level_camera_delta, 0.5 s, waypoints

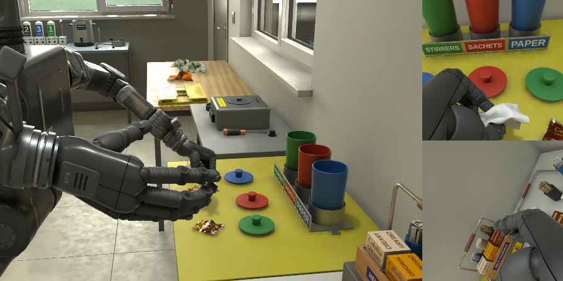R -44 201 511, 65 8 75, 69 34 -64, 96, tips 15 -12 123, 21 106 124, 4 106 125, -13 107 122, -28 104 102. L -11 577 1228, 21 84 -50, -92 0 -38, 0, tips 16 -35 124, 17 -50 124, 6 -44 65, -10 -41 58, -21 -40 53. Base. Camera 662, 0 34 94, 100 0 0

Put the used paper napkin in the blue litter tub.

R500500500500500500500 L500490500500500500501t500499500i500501500m500500503r499500503l500500503 B500500500
